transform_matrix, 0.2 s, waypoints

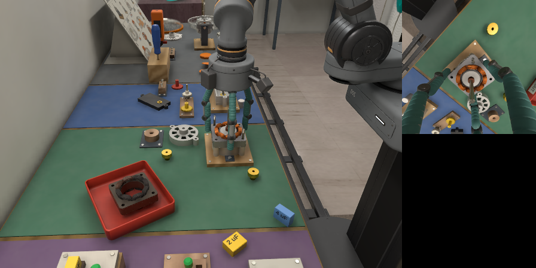R 476 13 50, 0 0 -100, -1 100 0, 95. Base. Camera 569 663 489, -3 -83 -56, -100 4 -1
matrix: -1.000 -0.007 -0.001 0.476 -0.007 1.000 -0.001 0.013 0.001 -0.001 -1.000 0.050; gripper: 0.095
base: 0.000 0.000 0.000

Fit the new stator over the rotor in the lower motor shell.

matrix: -1.000 0.006 0.003 0.475 0.006 1.000 -0.003 0.013 -0.003 -0.003 -1.000 0.049; gripper: 0.105
base: 0.000 -0.001 0.000
